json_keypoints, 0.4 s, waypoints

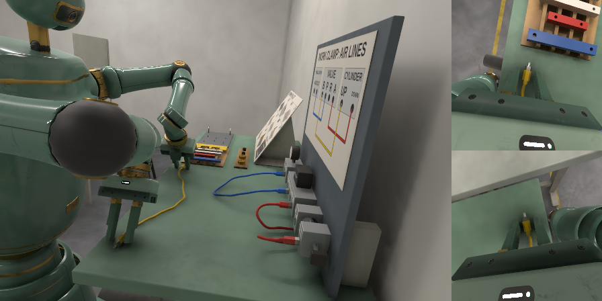R 355 -170 17, -6 -49 -87, -99 13 0, 30. L 411 257 16, 7 50 -86, 99 -13 0, 30. Base. Camera 557 -655 368, 0 95 -30, 100 2 7
{"right": {"points": [362.5, -111.0, 120.8, 379.4, -173.6, 16.9, 330.3, -167.1, 16.8]}, "left": {"points": [402.4, 197.5, 119.6, 435.2, 253.9, 15.9, 386.1, 260.4, 15.7]}, "base": [0.0, 0.0, 0.000]}

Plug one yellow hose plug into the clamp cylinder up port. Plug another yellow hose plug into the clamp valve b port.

{"right": {"points": [362.3, -111.4, 121.8, 364.8, -171.4, 17.5, 344.9, -169.0, 17.5]}, "left": {"points": [402.8, 196.0, 118.6, 420.4, 255.8, 15.5, 400.5, 258.5, 15.6]}, "base": [0.0, -0.1, 0.000]}
